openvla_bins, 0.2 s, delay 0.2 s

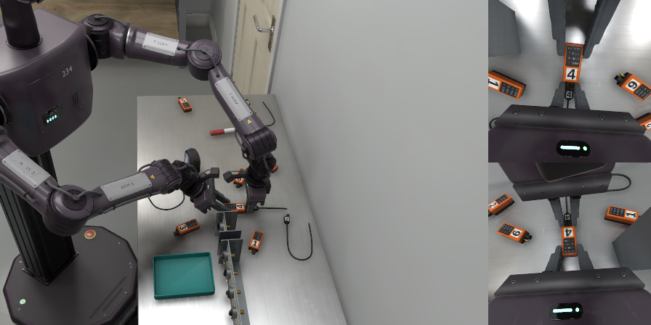R -55 134 1494, 64 48 60, 10 72 -68, 29. L 18 136 1507, -15 69 71, -12 -73 68, 17. Base. Camera 1182, 10 -70 -71

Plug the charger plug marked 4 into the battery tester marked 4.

128 128 128 128 128 128 0 128 128 128 128 128 128 74 128 128 128
